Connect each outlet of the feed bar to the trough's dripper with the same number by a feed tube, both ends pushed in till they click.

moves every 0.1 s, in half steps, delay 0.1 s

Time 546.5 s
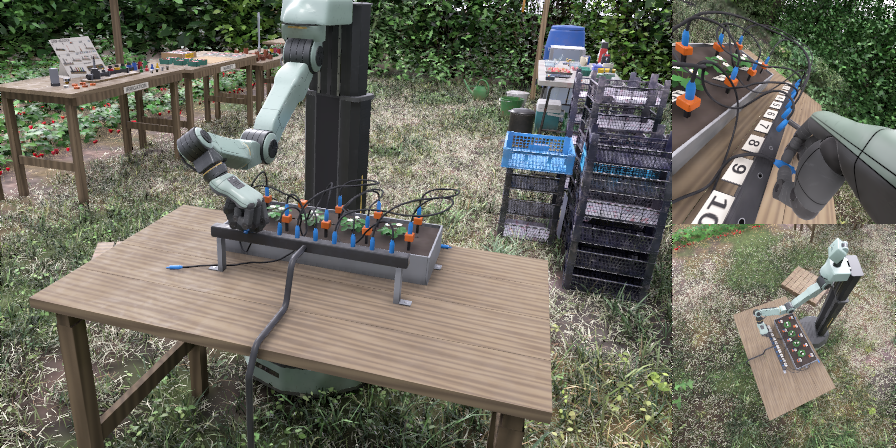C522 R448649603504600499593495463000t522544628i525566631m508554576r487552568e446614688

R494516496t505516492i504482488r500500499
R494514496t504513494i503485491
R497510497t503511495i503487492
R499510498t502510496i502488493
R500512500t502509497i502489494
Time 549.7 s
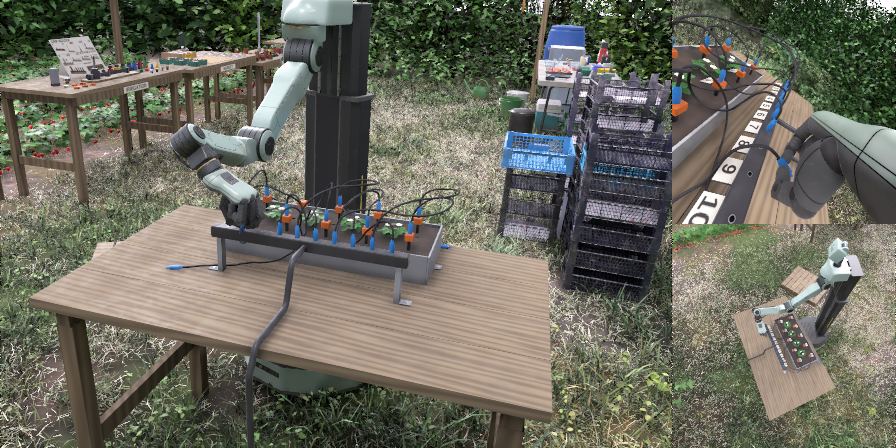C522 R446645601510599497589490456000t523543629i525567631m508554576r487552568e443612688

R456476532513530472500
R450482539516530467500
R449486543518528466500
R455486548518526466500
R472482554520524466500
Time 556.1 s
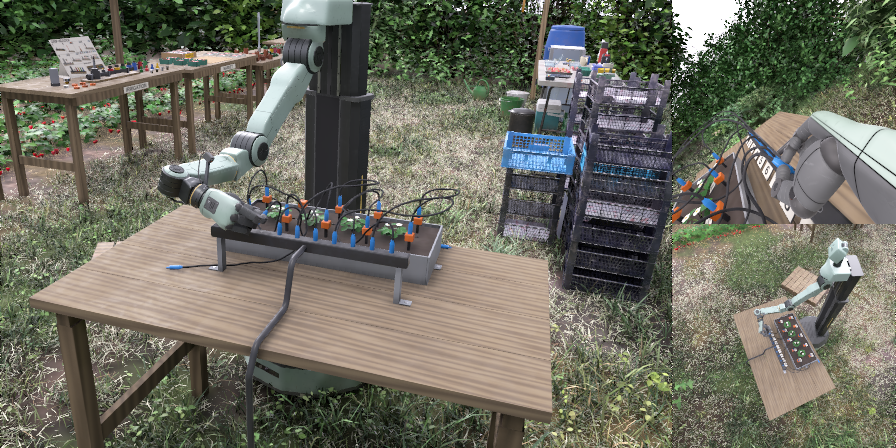C522 R459641609585544530534499406000t524544628i525566631m508554576r487552568e438618695

R494476500486490520500t503522488i505476483
R487472500480486528500
R482474502477482531500
R475480500475476532500
R468488501473474533500
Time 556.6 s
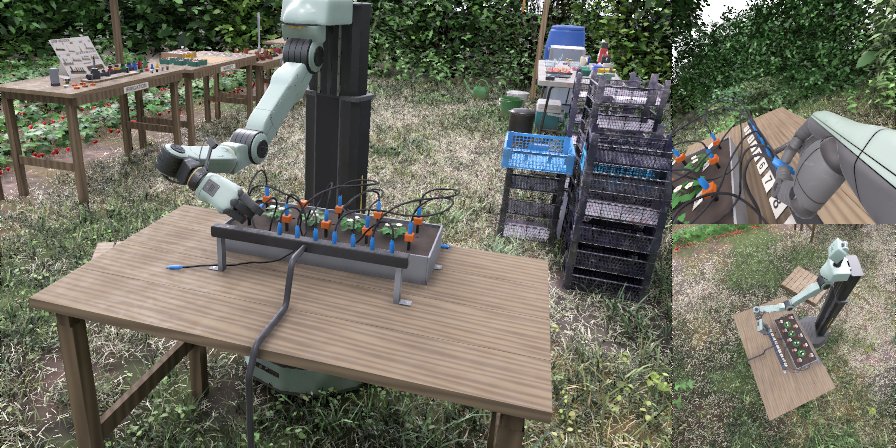C522 R455636609568567530546493412000t523544629i525566631m508554576r487552568e438615693

R472504504473472533500
R478518504473472531500
R489526500472470529500
R501528496469470528500
R508526493469470528500
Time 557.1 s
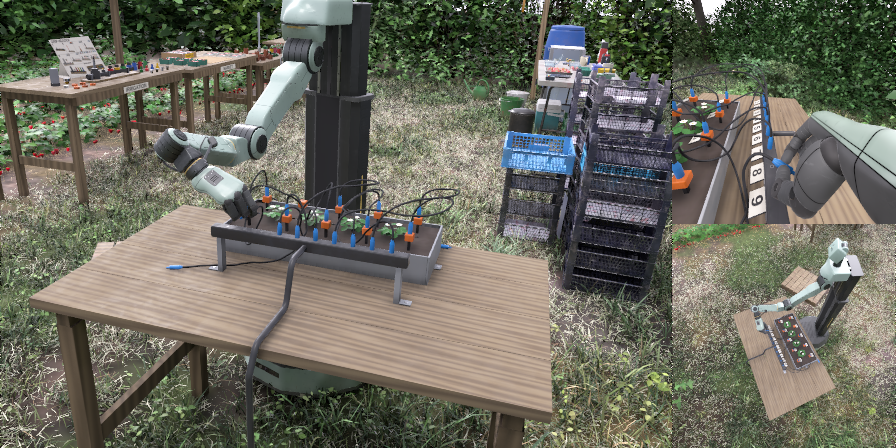C522 R448641609537590523571488431000t523544629i525566631m508554576r487552568e438611689

R512524492471470525500
R511520488472470523500
R504518486474472522500
R501516485478478521500
R500514487484484516500
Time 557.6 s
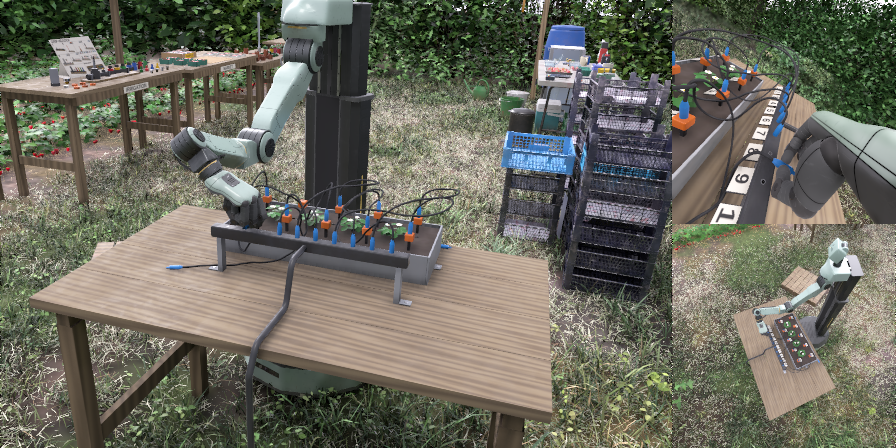C522 R448647604511599503590491457000t523544629i525566631m508554576r487552568e444613688

R498506494493490509500
R499502498497496503500
R500500500
hold
hold
hold
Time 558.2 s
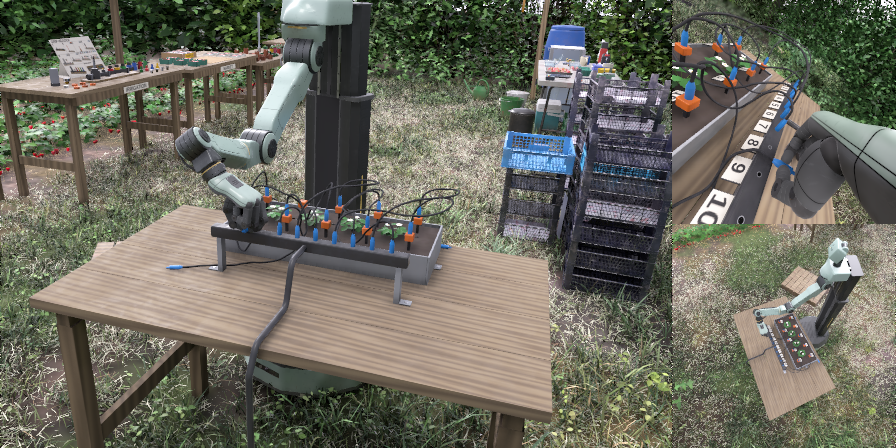C522 R448649603505600498593495463000t523544629i525566631m508554576r487552568e445614688

R499510496t502518490i505479484
R496518495t501514493i504483488m500501499
R498516494t501512495i503485490
R499512496500502500500t501510496i503486491
R499512498t501509496i503488492
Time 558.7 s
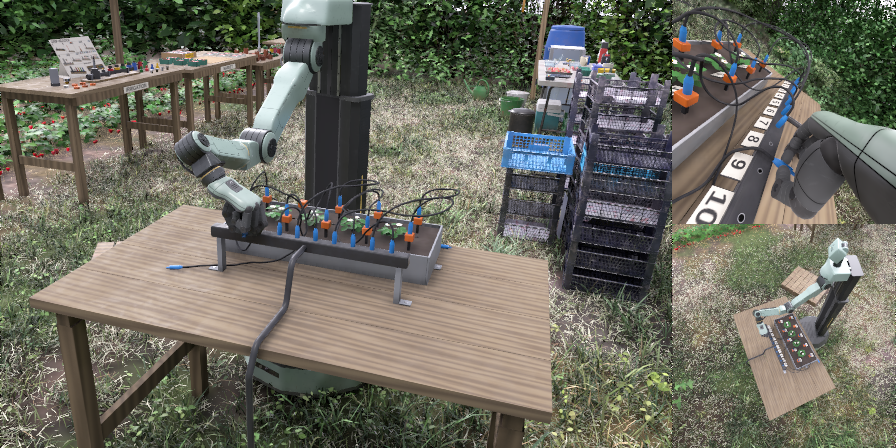C522 R448651602505600498592494462000t523543629i525566631m508555575r487552568e445613688

R500514500t501508496i502488492
R499516503t501507497i499489493
R499516504
R499516504i497490494
R501514504i499491494
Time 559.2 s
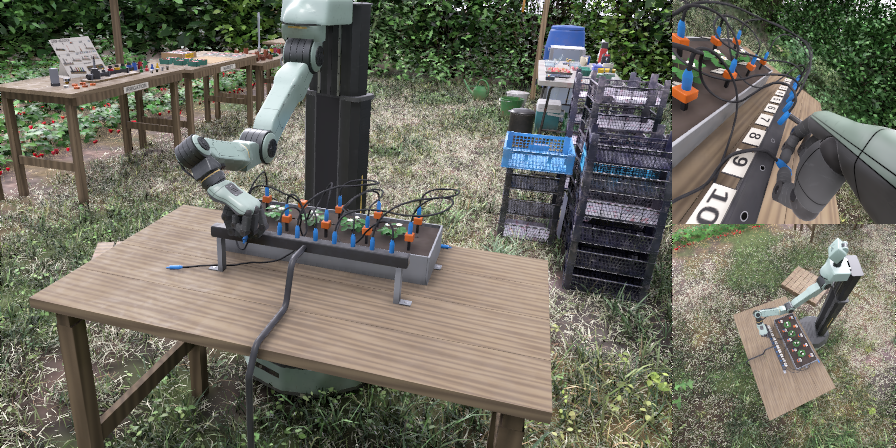C522 R447654602505600498592495462000t521541629i527566631m508555575r487552568e445614688

Rt504508498
hold
Ri502492495
hold
hold
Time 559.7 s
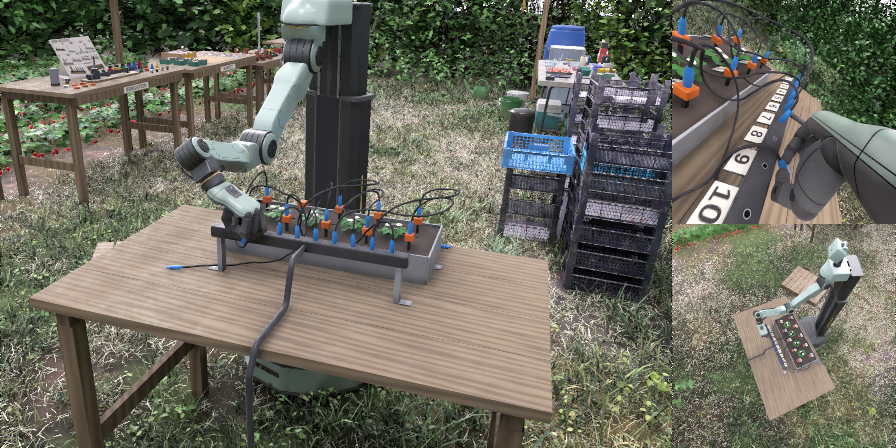C522 R447655602505600498592495462001t523540630i525566630m508555575r487552568e445614688

R503504503t503515493i502487492m500499502r500499501
R503508503t504523488i504480486
R503510503t504526486i504478484
R503512503r500501499
R503512501t505526485m500500499
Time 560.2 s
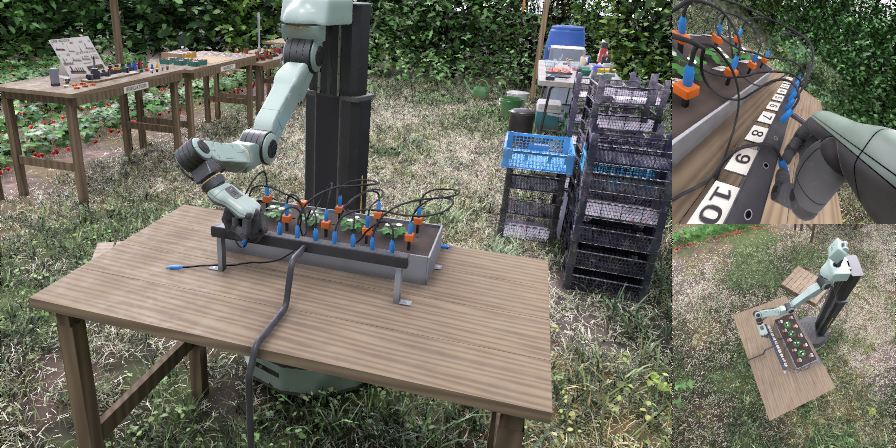C522 R447656602505600498592494462000t523541630i525566630m508554577r487551568e445614688

R503512501
hold
R501508502
R500498494
R498484488
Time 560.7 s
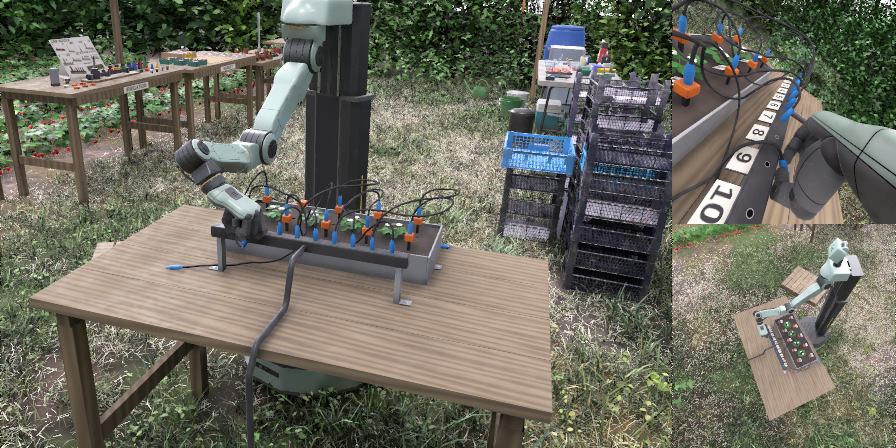C522 R447656602505600499592494462000t524541629i525566630m508554576r487552567e445614689

R498466488
R497452492500500500500
R499458496509508497500
R499472498519516493500
R499476498526522489500
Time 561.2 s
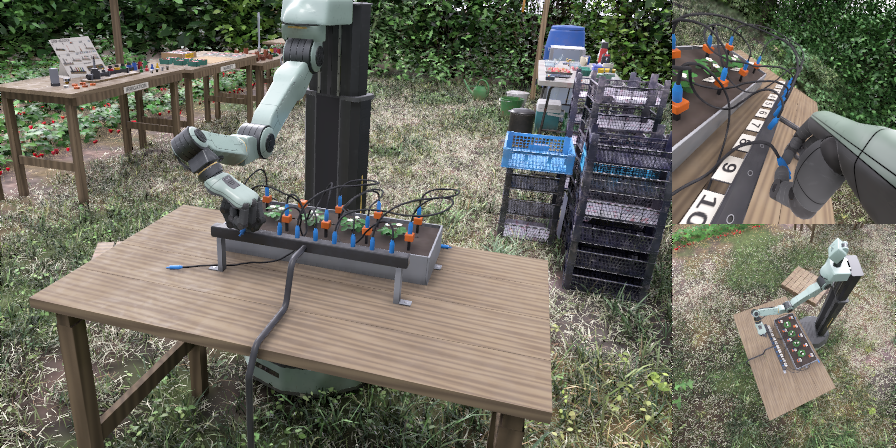C522 R447647600507600503590495458000t525542629i525566630m508554576r487552567e444609685

R497476499531528485500
R497472499531530480500
R500468500528532477500
R501466502527532474500
R501470508525530470500
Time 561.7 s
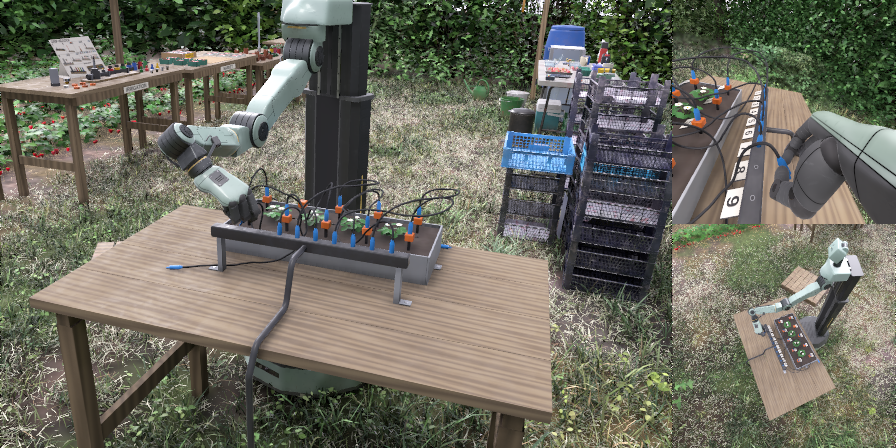C522 R448639601529592526574496433000t525542629i525566630m508554576r487552567e440599681

R496482518523528469500
R492498526522528467500
R493514522524528466500
R495526515524528466500
R498530507524526466500
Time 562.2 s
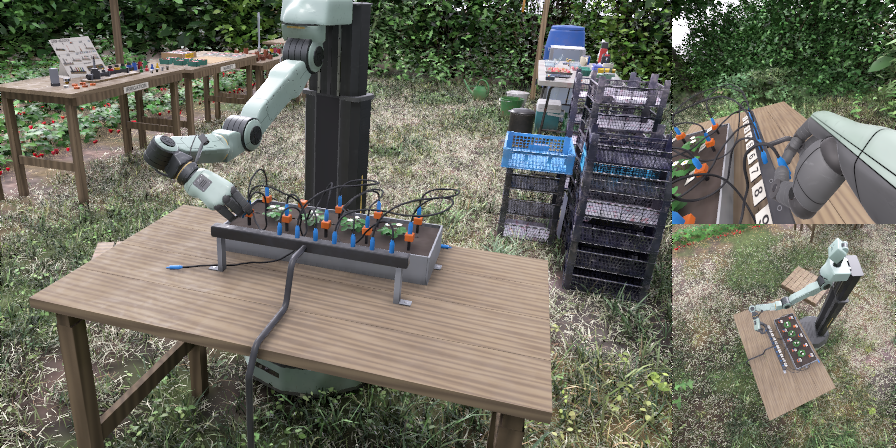C522 R448636606563570533551494414000t525542629i525566630m508554576r487552567e434603686

R499528503524524471500t502525485
R499522503522520477500
R499518503517518483500
R501510502509510490500
hold
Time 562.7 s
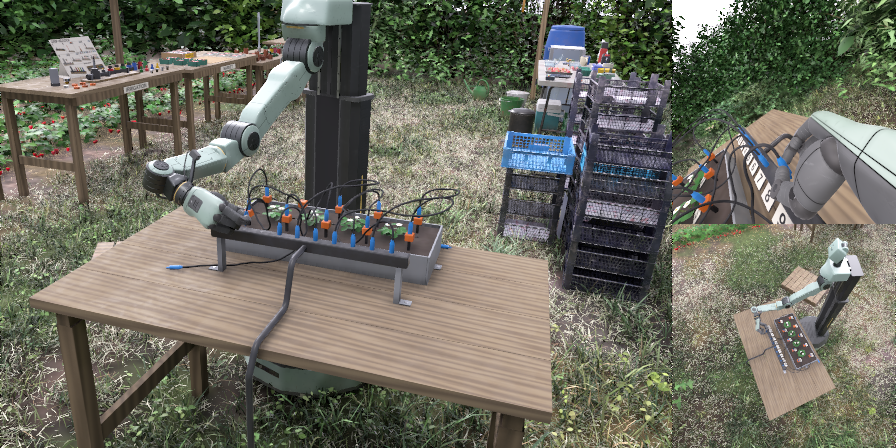C522 R449641606582548530533502406000t524542629i525566630m508554576r487552567e432609691

hold
R500500500
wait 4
R518500502499506498500
R536500506496510495500
R546506509495512493500
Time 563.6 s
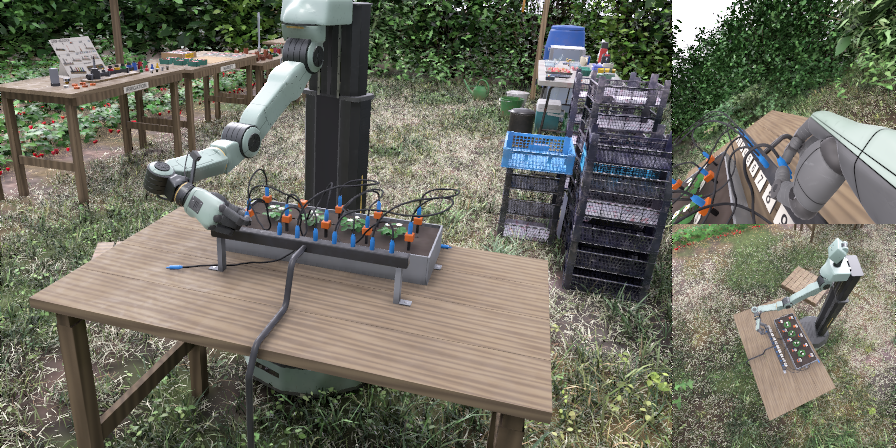C522 R450642606584547528531502405000t524542629i525566630m508554576r487552567e433612693

R543512508495512493500
R527514505
R509510501499502498500
R500506500
hold
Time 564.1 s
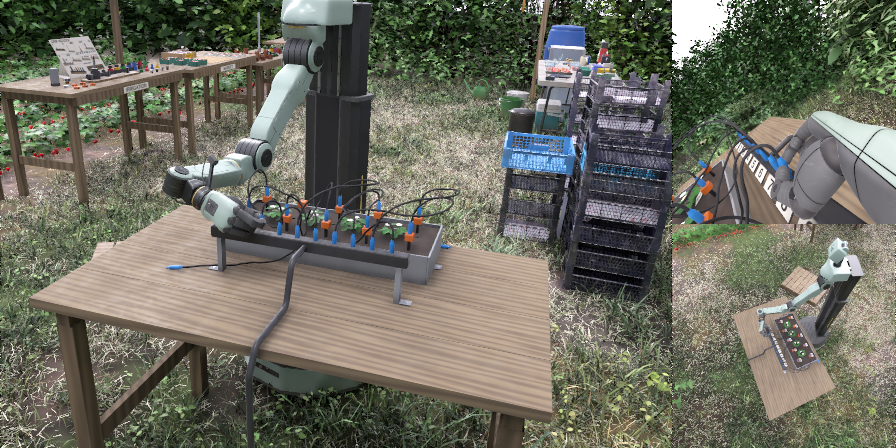C522 R459644608587544520524498403000t524542629i525566630m508554576r487552567e440625700

hold
hold
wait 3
R501504502
R501510502
R501514502
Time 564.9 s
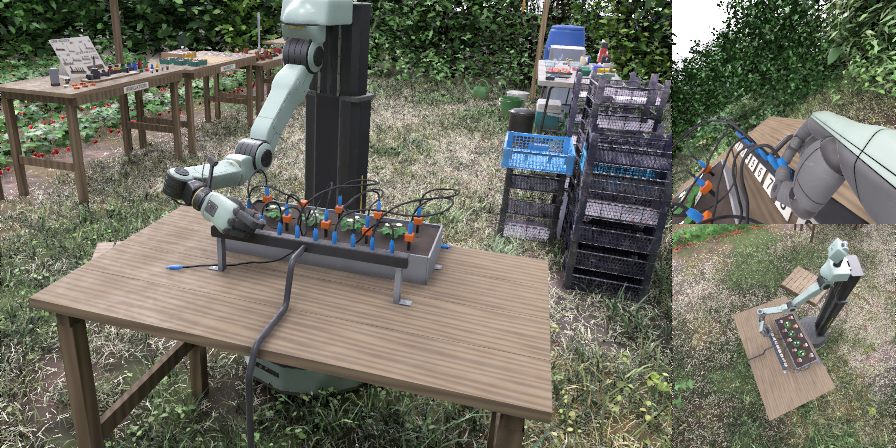C522 R459645608587544520523498403000t524542629i525566630m508554576r487552567e440625701

R500512500
hold
hold
Rt502524486
R501506502
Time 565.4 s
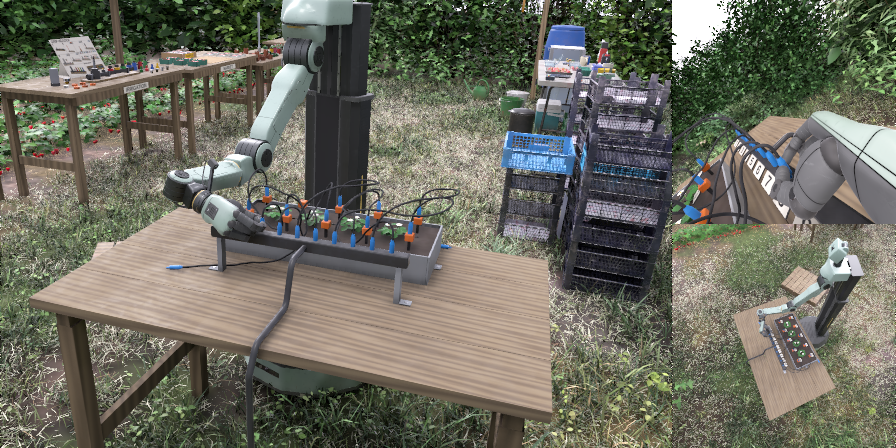C522 R459646608587544520523498403000t524542629i525566630m508554576r487552567e440625701

R501510502t502525485i505477484
R499514503
R499518504
R499520504
R499522504
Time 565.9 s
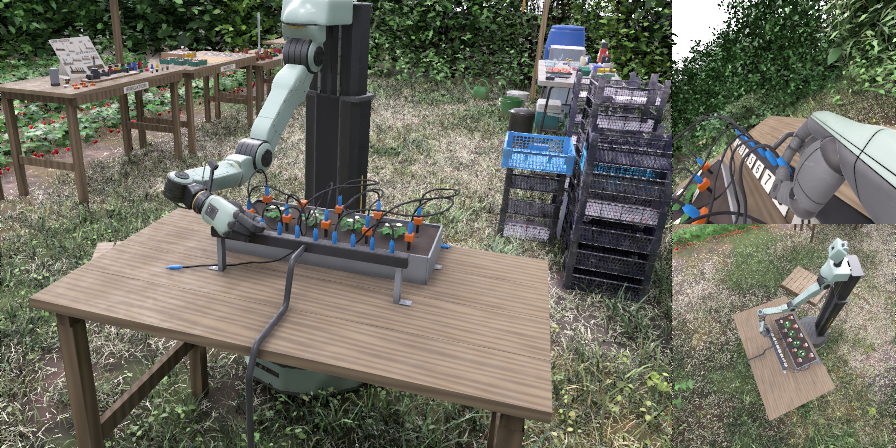C522 R459647608587544520523497403000t524543629i525566631m508554576r487552567e440625701

R499526504
R499528504502500499500
R499532504
hold
hold
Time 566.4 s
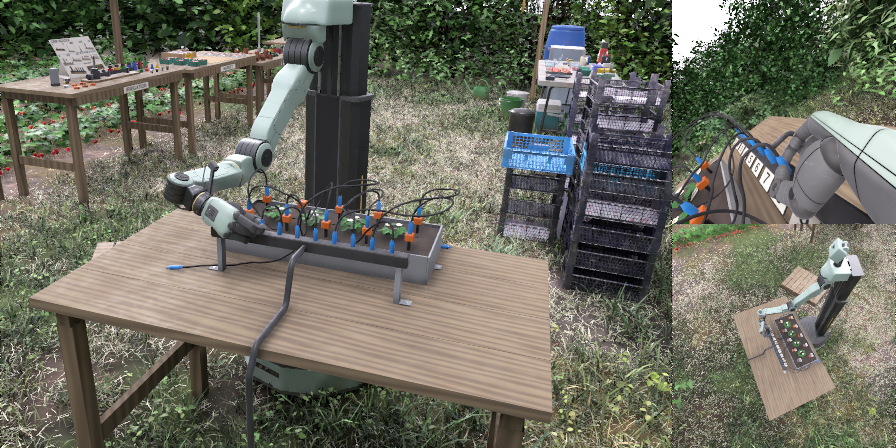C522 R459649608587545520524496403000t525543628i525566631m508554576r487552567e440625701

hold
R501514504
R501506502
R502498499
R502490499
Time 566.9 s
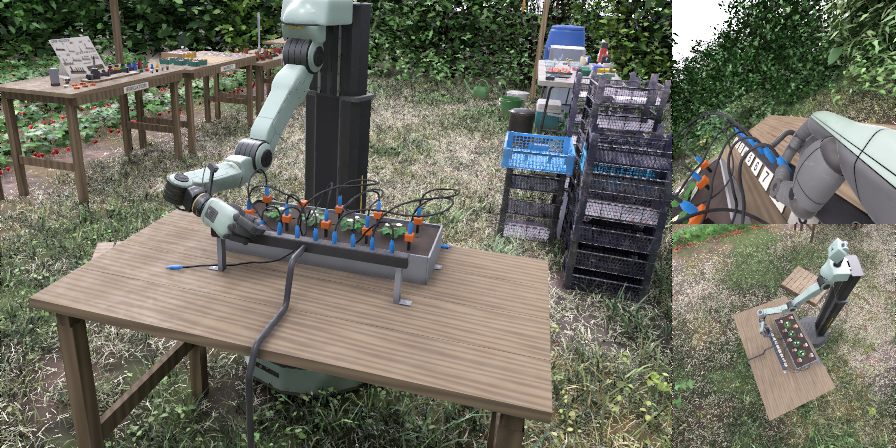C522 R459649608587544520524497403000t524543628i525566631m508554576r487552567e440625701

R502490499
hold
hold
R499498498
R499506498
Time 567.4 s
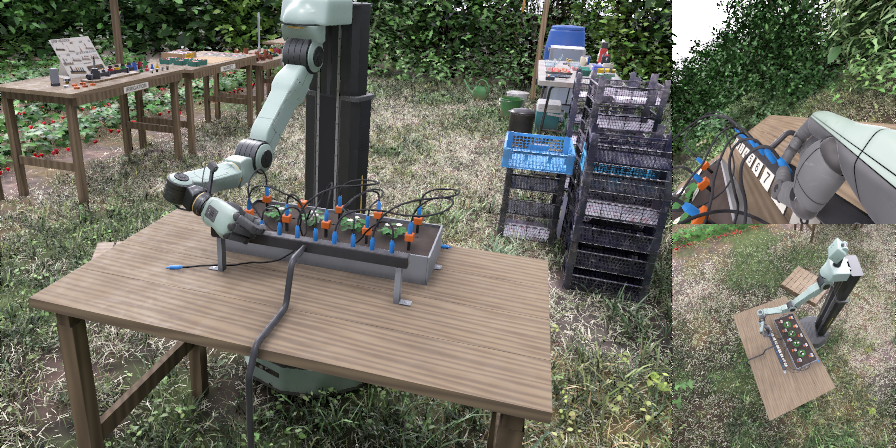C522 R459648608588544520524498403000t523543629i525566631m508554576r487552567e440625701

R502512499t504525484
R504516501
R501516497
R497514497
hold
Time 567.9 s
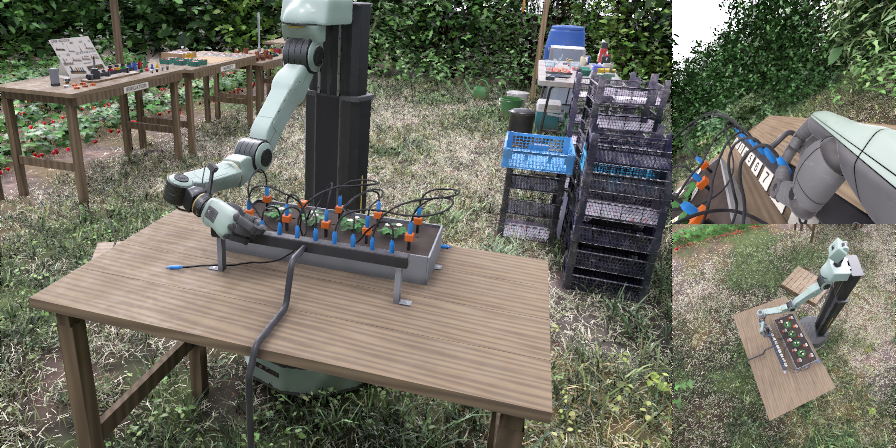C522 R459649608588544520524497403000t525542628i525566631m508554576r487552567e440625700

R499512498
R502506499
R502502499t501520489i504482488
R502500499t500507497i501493497
R502498499t501500500i501500500
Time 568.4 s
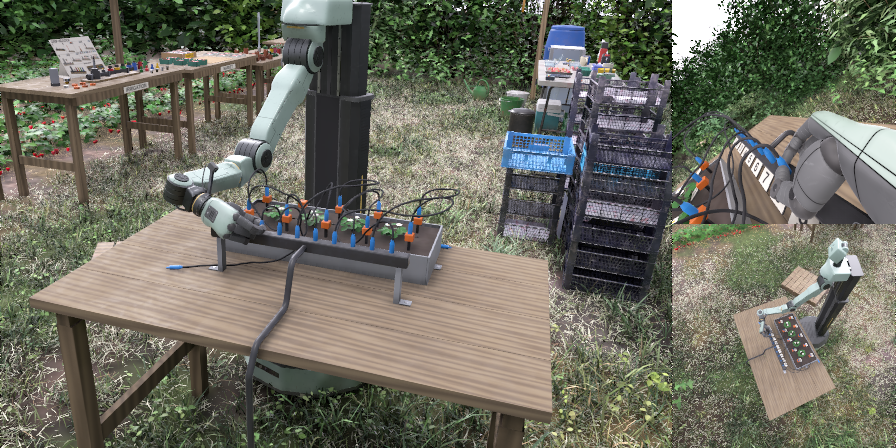C522 R459649608588544520524497403000t524542629i525566631m508554576r487552567e440625701

Rt501499500i500501500
R500500500
R498500501t501500499i500500499
R496498499t501498499i500502499
R486496496t500494500i499509499m500499504r500498503
R475494494t498498500i499505500m500499506r500498505
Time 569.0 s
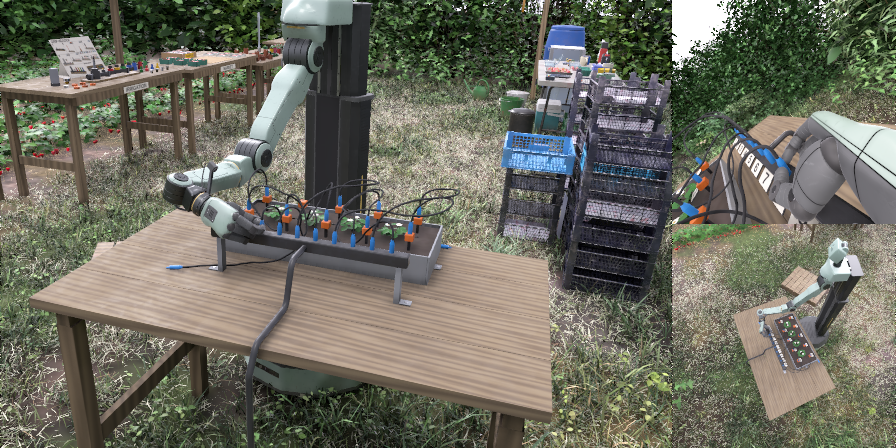C522 R458648608588544520523498403003t525539629i525568631m508554576r487552567e440625701

R464490494t498497500i499504500m500500507r500498507
R457482492t498498500i499503500m500500507r500499507
R456474490t499498500m500500506r500499506
R463470492t499500500m500499504r500499504
R479480495t500501500m500500503
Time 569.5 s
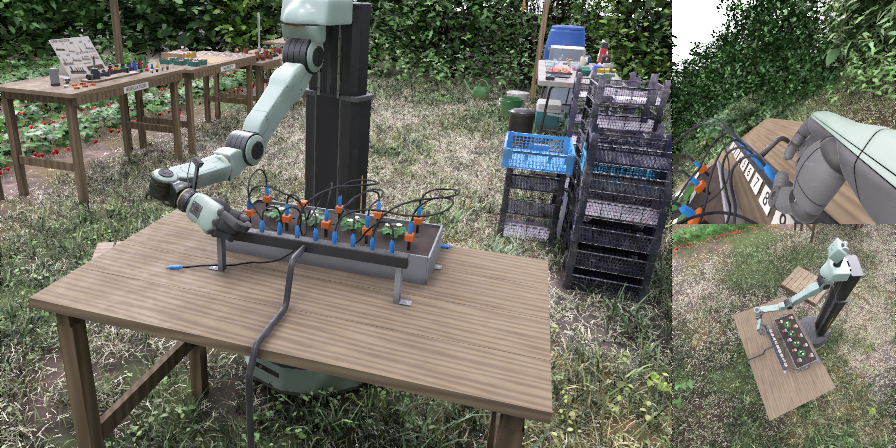C522 R448644606588544520523498403011t523534629i523577631m508552586r487549577e433616696

R493492498r500500501
Rt500501500
hold
R500498500t500498500i500502500
R501478502499506503500t500494500i500505500
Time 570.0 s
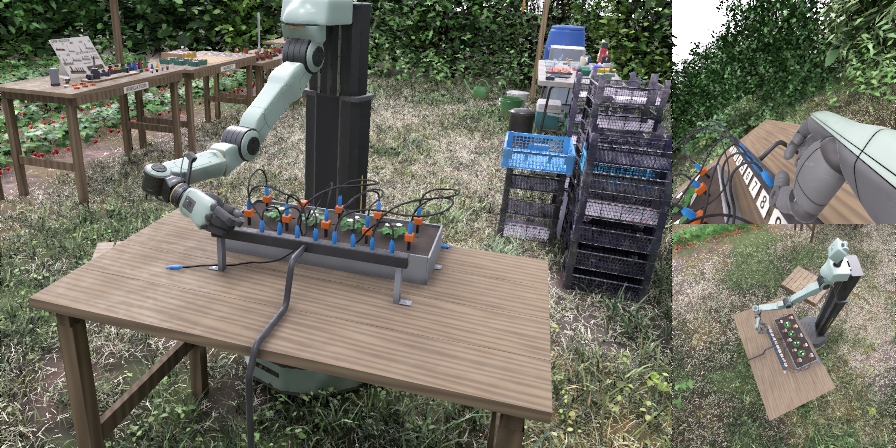C522 R445641605588544520523498403010t522535629i523578631m508552589r487549579e431614695

R499458503498510507500t500491501i499508500
R496450512499512509500t500490501i499510500
R494450519497514510500t498490506i498510505
R493454522497514510500t497489511i497509510
R490450527499516509500t497490514i498510515
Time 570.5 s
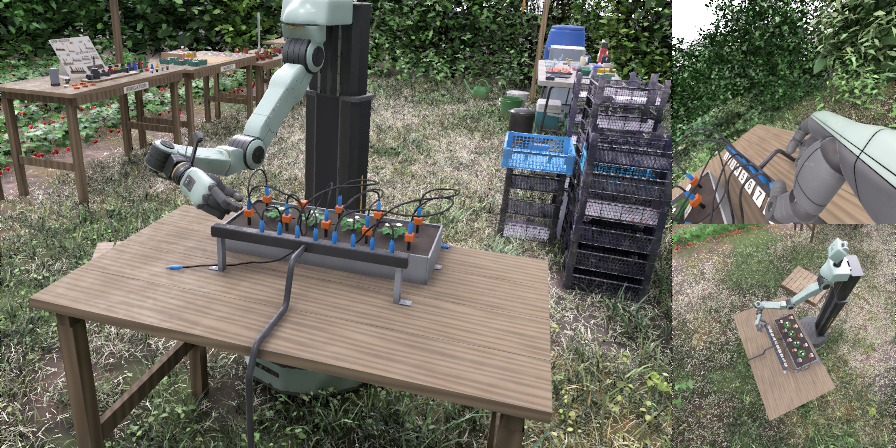C522 R444630608585551509513497401031t521522633i521592634m508552589r487549579e434622701

R487448534500518511500t499491513i499506513
R484446539500518513500t502491508i500509508
R486442539500516513500t502489504i500510503
R487442534500514511500t502489501i500512500
R487448528501512508500t501488500i500511500
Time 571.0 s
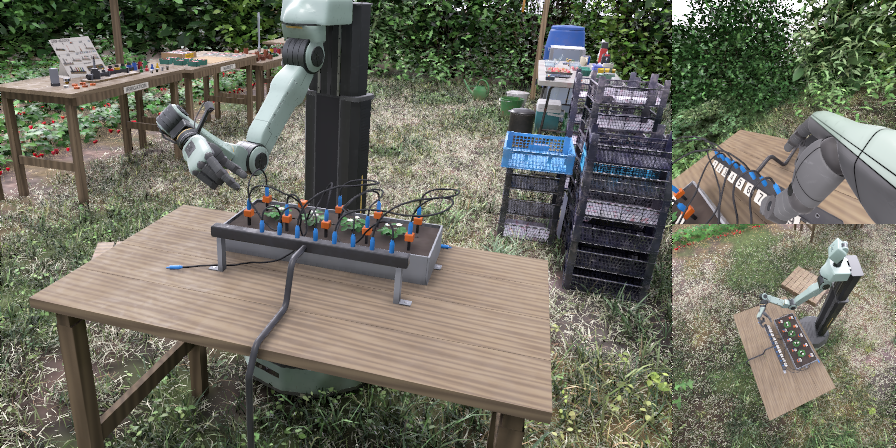C522 R441617616580560496497497400054t521506649i519606650m508552589r487549579e436630709

R491456522500508506500t498490500i500509500
R496474512i500505500
R499490503
hold
hold
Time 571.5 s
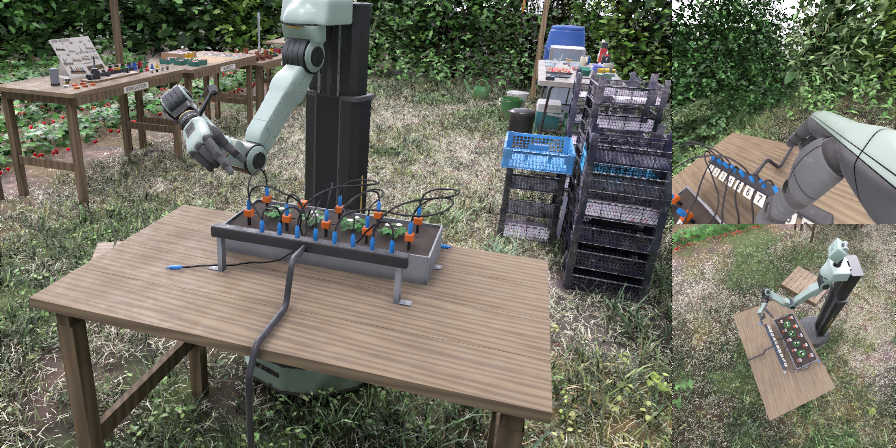C522 R438607620576564490490497401075t519492649i519620650m508552589r487549579e434629710

B499500500
B495500500
B486500499
B475500497
B465501492
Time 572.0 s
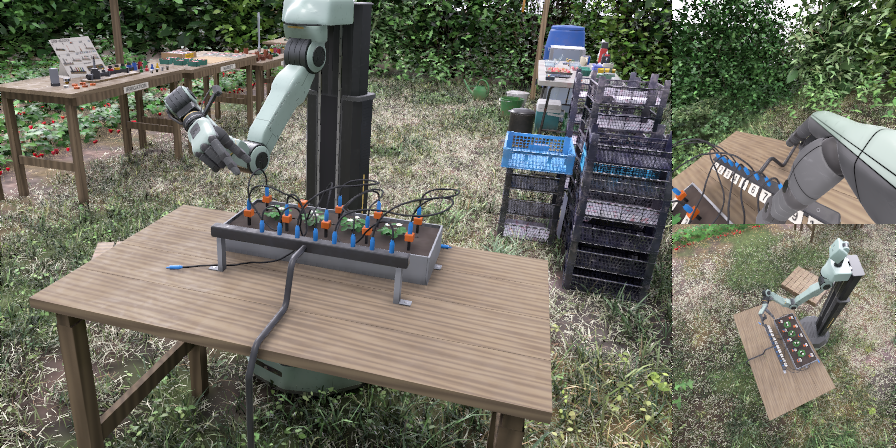C522 R443608622577564492492497400075t519492649i519620650m508552589r487549579e437629711

B457501490
B451501492
B447502493
B444502493
B442502496
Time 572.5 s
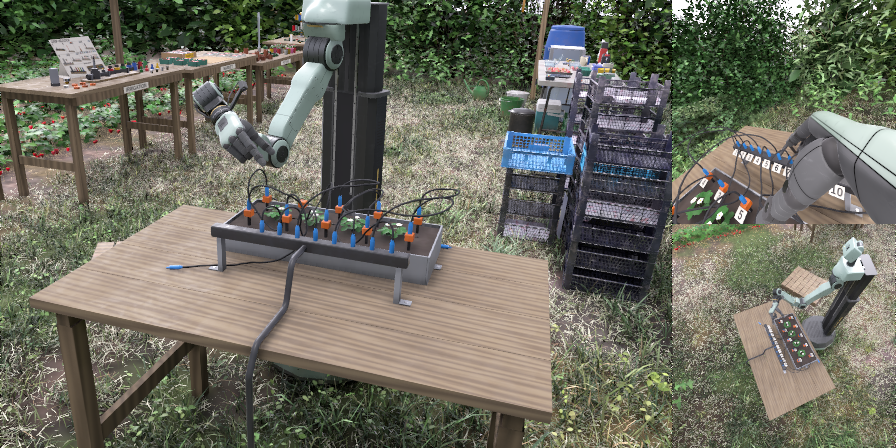C522 R457608644576564491491497400075t519492649i519620650m508552589r487549579e451629731

B443502497
B447502498
B451502500
B457502501
B465502502
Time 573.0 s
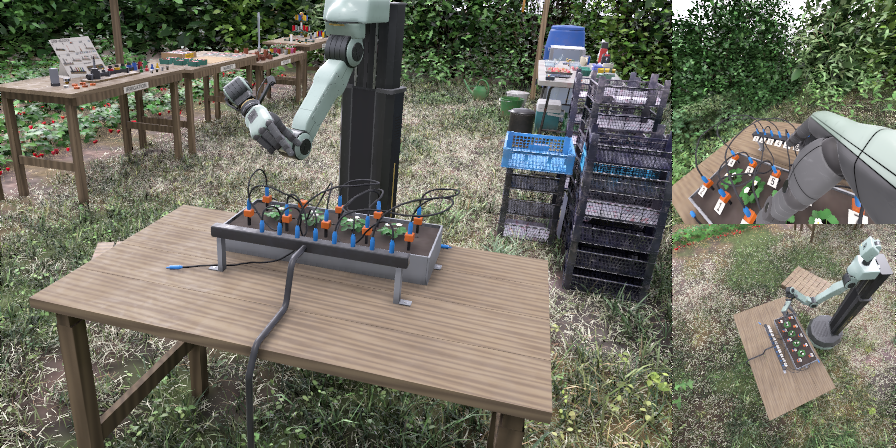C522 R474607669576564490490497401074t519492649i519620650m508552589r487549579e469629756

B475501503
B485501504
hold
hold
hold
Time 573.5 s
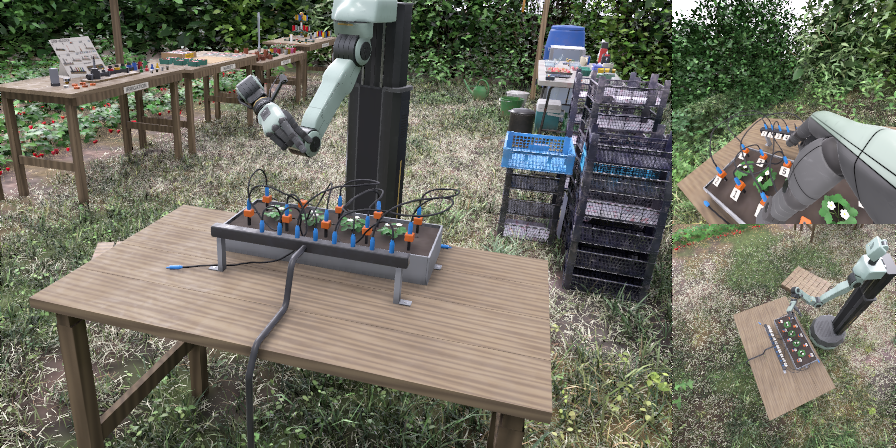C522 R481607676576564490490496401074t519492649i519620650m508552589r487549579e477629765

hold
hold
hold
hold
R499504503 B500500500
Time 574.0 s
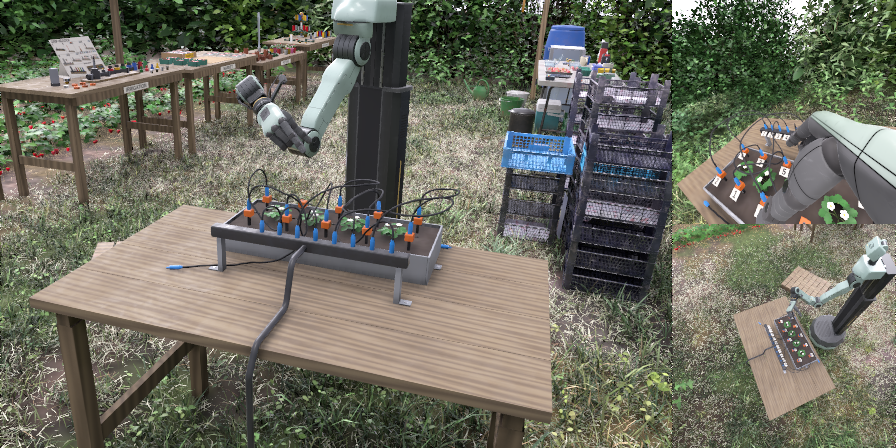C522 R481607676576564491491497401074t519493649i519620650m508552589r487549579e477629765

R497516516503506501500
R494530532506512504500
R493540545508518512500
R491548552510524518500
R488556562511528519500
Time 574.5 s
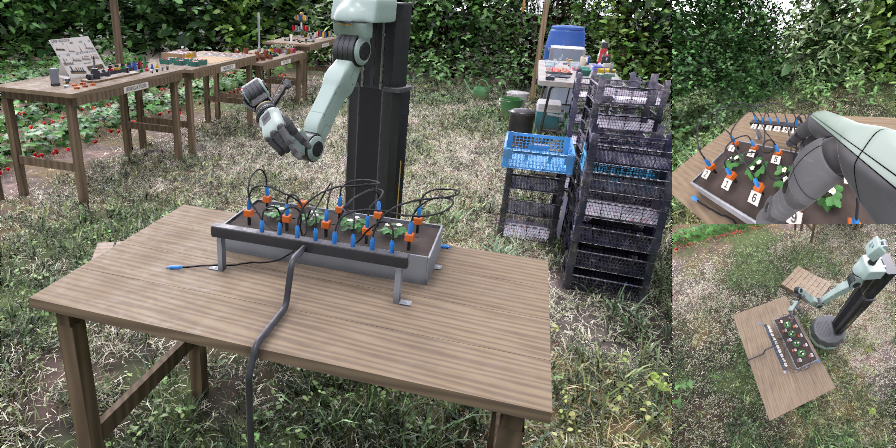C522 R479615683571569485479500402074t519493649i519620650m508552589r487549579e480635771

R486564569512534521500
R484570576512538523500
R484574582513540525500
R482576581515542524500
R478578576517542524500
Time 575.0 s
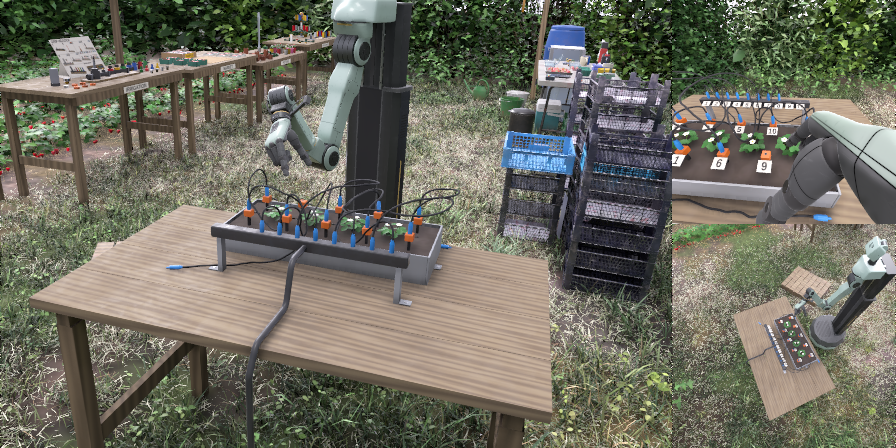C522 R473635703546584472445503416074t519492649i519620650m508552589r487549579e494649791

R475578566519542523500
R470578553518540521500
R468574537520534521500
R470568523520530521500
R477562514517526519500
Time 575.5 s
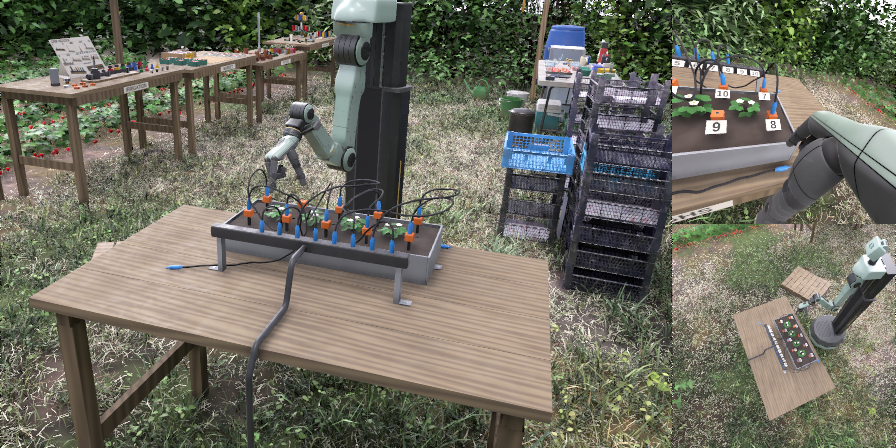C522 R464656719518595475418501442074t519492649i519620650m508552589r487549579e511655810

R484554508514520516500
R491548505512512515500
R496538501508506512500
R498520501505502507500
R500506500
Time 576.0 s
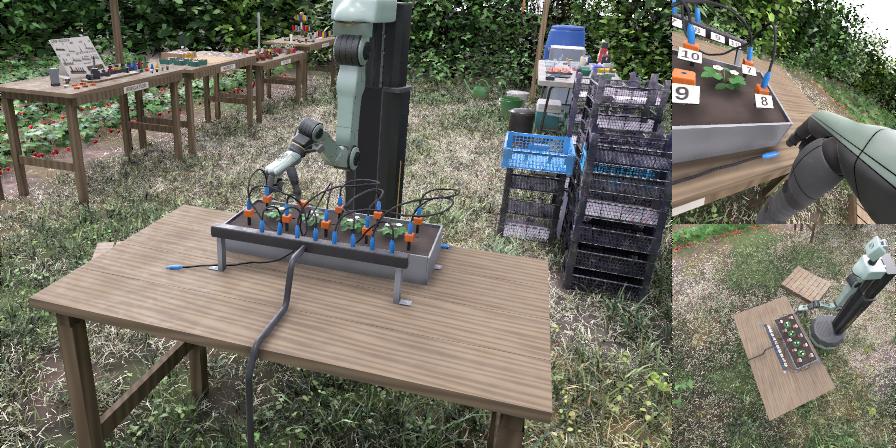C522 R460669721503599485411495454074t519493649i519620650m508552589r487549579e515656815

hold
hold
R499516485
R497532473500498500500
R496538478
R498536488
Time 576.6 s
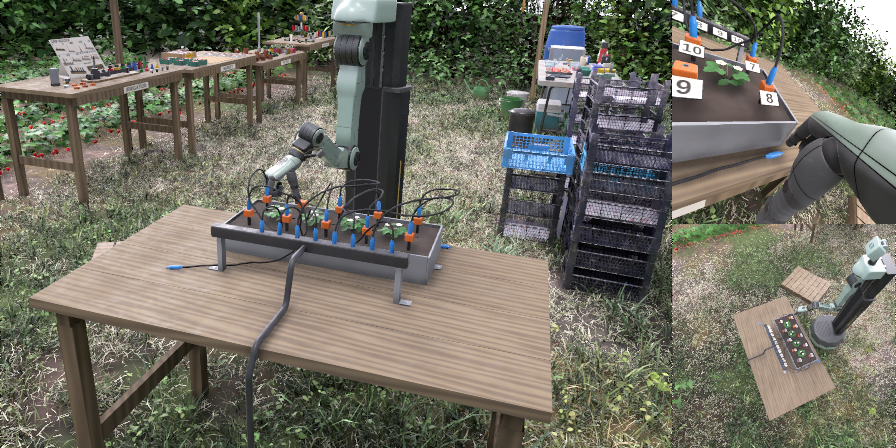C522 R460672718502599485412495453074t519492649i519620650m508552589r487549579e515656815

R499530496
R500522500
R500516500
R502508499
R506504504
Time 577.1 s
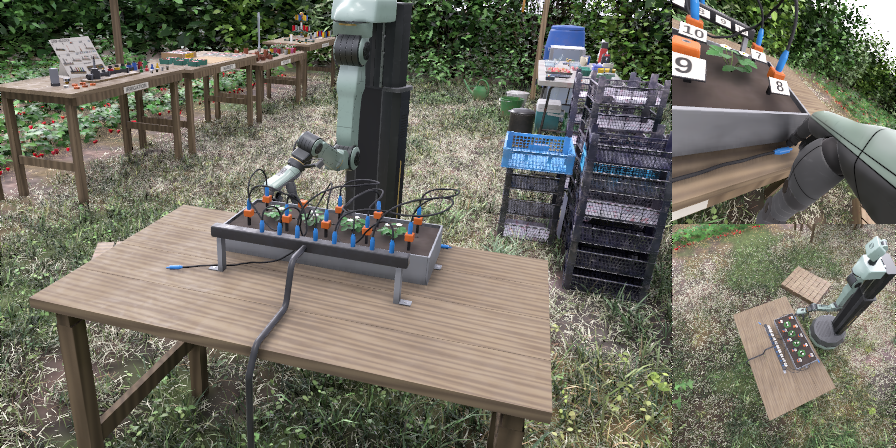C522 R459680716502599485412495453074t519493649i519620650m508552589r487549579e516656816

R510500511
R514500516
R515500518
R512500517
R510500516
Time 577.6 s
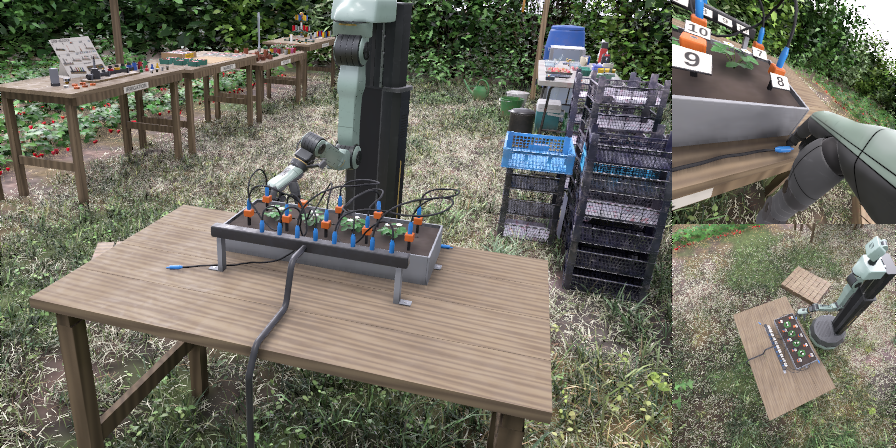C522 R462680720502599485412494453074t519493649i519620650m508552589r487549579e518656820

R508500512
R505500507
hold
hold
hold
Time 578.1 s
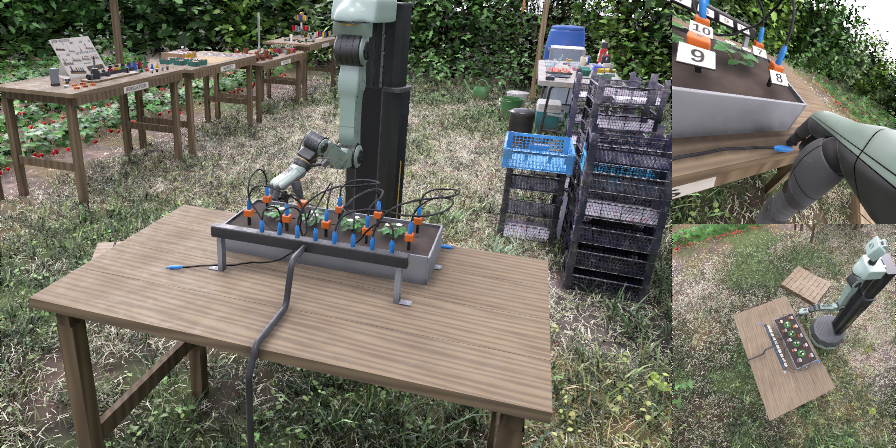C522 R464680722502599485412494453074t519493649i519620650m508552589r487549579e519656823

R497496497t500502500i500498500
R494490494t500505500i500495500
R492488494500498500500t500508500i500493500
R492488496t500509499
R495490498t500507500i500496500
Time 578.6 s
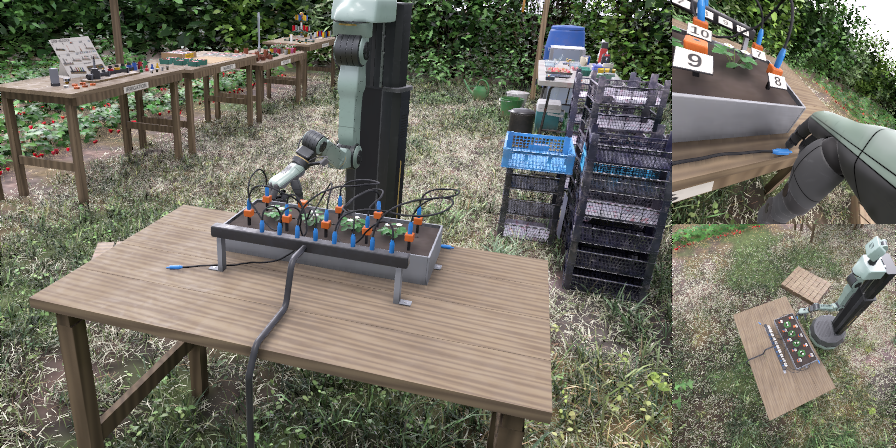C522 R463679721502599485412495452066t520498649i519614650m508552589r487549579e518656821

R495492498500498500500t500502500i500497500
R493492498t500503500i500497500
R493492498i500496500
R493492498500498500500t500503500
R492494496t500503500i500496500
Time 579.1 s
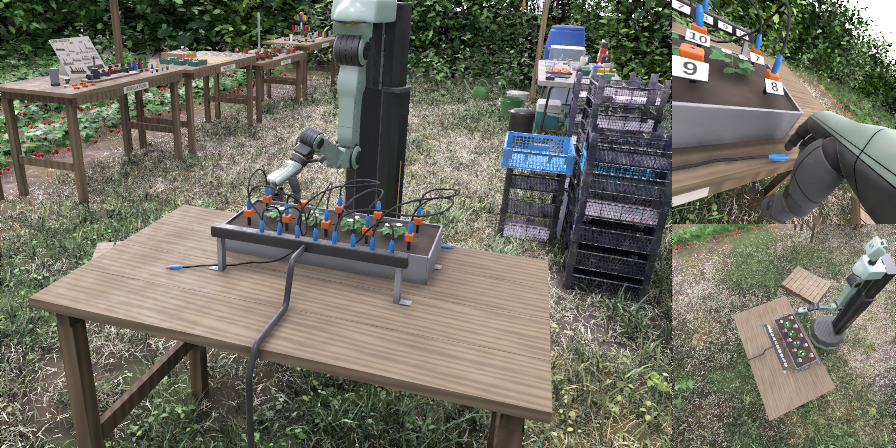C522 R461676721502599485413495451055t520506649i519608650m508552589r487549579e517656819

R494494496t500503500i500494497
R495494498t500504499i500496499
R493496498500498500500t500505495i500496495
R493496498t500504495i500495492
R493496498t500504493i500495492
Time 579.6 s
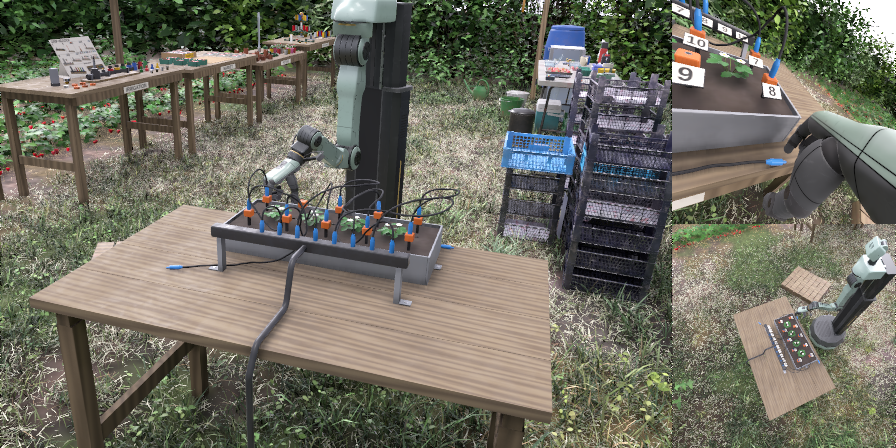C522 R459675720503599485414495450045t520512647i520600648m508552589r487549579e516656818

R495498498500498500500t500504492i501496492
R495498498t501505490i502496492
R495498498500498500500t501505490i501496492
R493500498t501505492i501496495
R493500498t501504495i501496497
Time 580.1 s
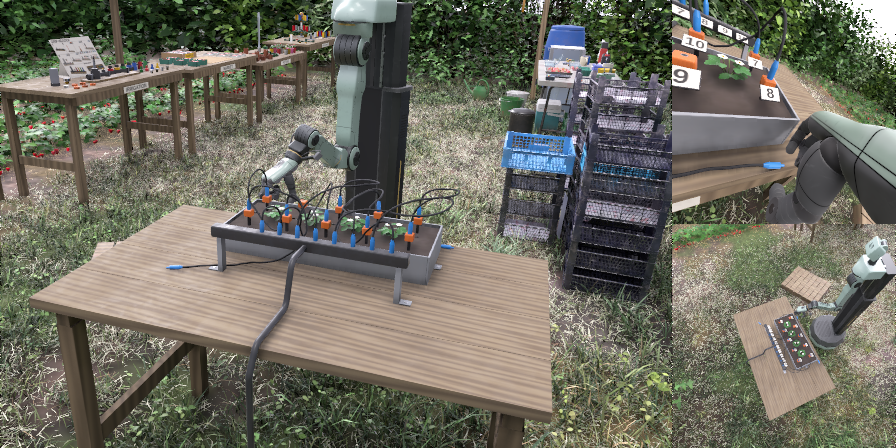C522 R458674719503599485414495449032t521520633i521591633m508552589r487549579e516656816

R493500498500498500500t501503498i501496499
R493500498t501504500i501496500
R495500498t500507500i500495500
R495500498500498500500t500503500i500495500
R493500498t500503500i500495500
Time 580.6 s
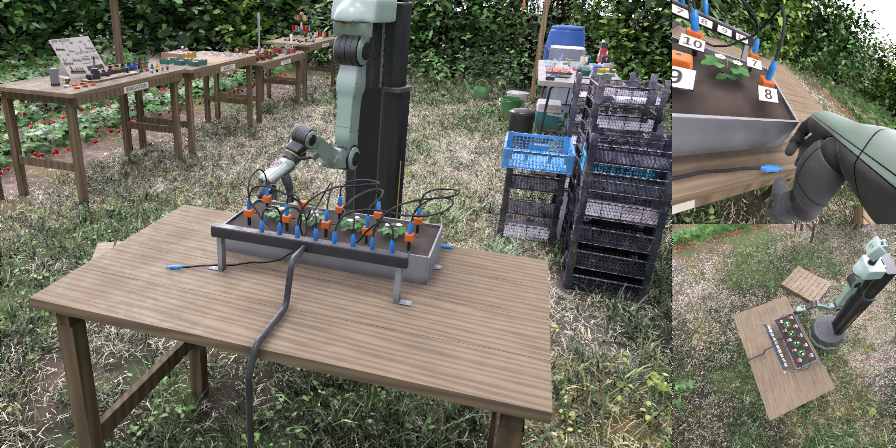C522 R456674719503599485415495448022t522528629i523584630m508552589r487549579e515656815

R493500498t500502500i500495500
R495500498500498500500t500503500i500496500
R495500498t500503500
R493500498t500503500i500499500
R493500498
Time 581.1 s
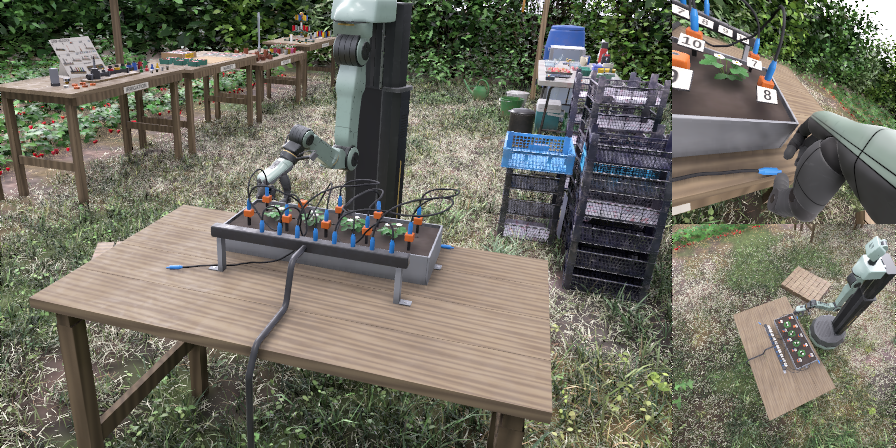C522 R454674718504599485416495446013t522532629i523577630m508552589r487549579e514656814

Rt500501499i500497499m500500499
Ri500499500m500500501
Ri500499500m500500501
Rt500501500i500501500
R501500497500498500500t500501501i500501500
R504510494
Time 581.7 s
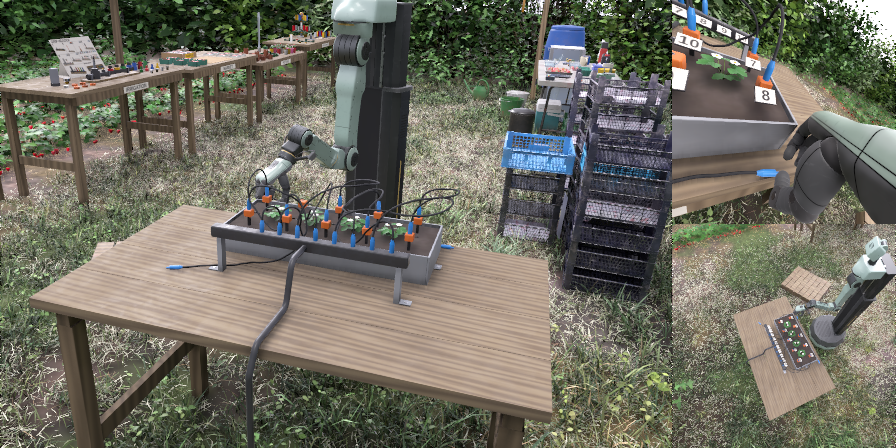C522 R453674718504599485416495446010t522535628i524576630m508552590r487549579e514656814

R507524489500498500500
R510532486
R510532486500498500500
R506532487
R503530490
